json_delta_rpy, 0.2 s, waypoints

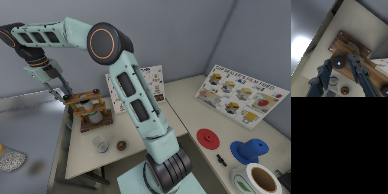R 535 274 282, 0 -2 -100, 64 -77 1, 41. Base. Camera -9 96 669, 61 -34 -71, -48 -88 0

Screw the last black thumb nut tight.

{"arm": {"position": {"x": 1.1, "y": 0.8, "z": 1.8}, "rotation": {"roll": 0.5, "pitch": -0.2, "yaw": 4.6}}, "base": {"forward": -0.3, "left": -0.6, "turn_left": 0.0}}
